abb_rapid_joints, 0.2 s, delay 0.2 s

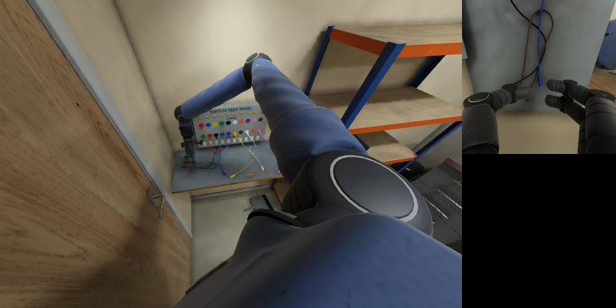R joints 93 43 -124 88 -55 4 -11, 806 -364 106, 1 5 -100, -83 56 2, 22, tips 0 -23 159, 15 22 160, -15 22 160. Torso joints 911. Base. Head -44 46. Camera 115 -64 907, 49 -48 -73, -70 -72 0
MoveAbsJ [92.6,42.8,-124.3,88.0,-54.9,4.0,-10.5], vmax, fine, tool0;
g_MoveTo 22.5;
Set_thumb [0.0,-23.0,158.8];
Set_index [15.2,22.1,160.4];
Set_middle [-15.2,21.8,159.9];
Set_torso [911.1];
Set_base [0.0,0.0,0.0];
Set_head [-44.2,46.3];

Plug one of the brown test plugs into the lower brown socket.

MoveAbsJ [87.4,40.5,-125.5,83.7,-49.5,3.2,-21.5], vmax, fine, tool0;
g_MoveTo 22.3;
Set_thumb [0.0,-23.6,158.5];
Set_index [15.2,22.5,160.1];
Set_middle [-15.2,21.8,160.0];
Set_torso [917.1];
Set_base [0.1,0.0,0.0];
